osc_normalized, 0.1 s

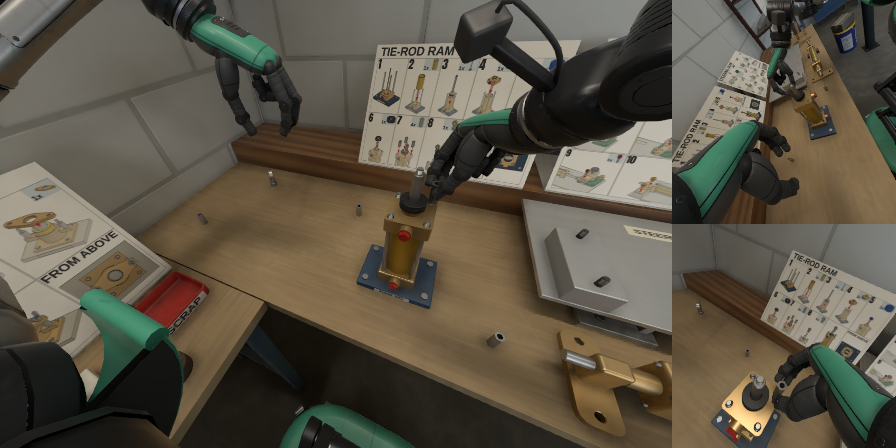R 466 19 1047, -6 32 -94, 98 19 0, 15, tips 16 32 124, 24 61 125, 7 64 126, -9 40 59, -21 40 53. L 436 289 1123, 1 0 -100, -35 94 -1, 40, tips 15 -20 125, 23 -74 125, 6 -75 126, -10 -41 66, -22 -39 60. Base. Head 24 36. Camera 153 35 1257, 63 33 -71, 40 -91 -7

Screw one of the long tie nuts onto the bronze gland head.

[0.003, -0.001, 0.001, 0.001, 0.000, 0.304, 0.66, 0.000, 0.000, 0.000, 0.000, 0.000, 0.000, 0.000, 0.000, 0.000, 0.000, 0.000, 0.000, 0.000, 0.000, 0.000, 0.000, 0.000, 0.000, 0.000, 0.000, 0.000, 0.17, 0.000, 0.000, 0.000, 0.000, 0.000, 0.000, 0.000, 0.000, 0.000, 0.000, 0.000, 0.000, 0.000, 0.000, 0.000, 0.000, 0.000, 0.000, 0.000, 0.000]
